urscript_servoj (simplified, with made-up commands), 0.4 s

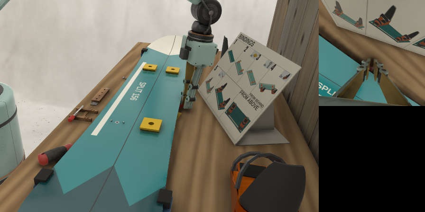R joints 73 40 102 -1 42 -10, 248 -717 -3, -4 7 -100, -88 -48 0, 12. Torso joints 20. Base. Camera -760 -725 483, 88 10 -46, 15 -99 7
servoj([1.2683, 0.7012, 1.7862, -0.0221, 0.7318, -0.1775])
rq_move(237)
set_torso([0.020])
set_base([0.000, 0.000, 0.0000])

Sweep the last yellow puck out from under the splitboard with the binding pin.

servoj([1.2820, 0.6947, 1.8007, -0.0537, 0.7193, -0.3249])
rq_move(255)
set_base([0.000, 0.000, 0.0001])
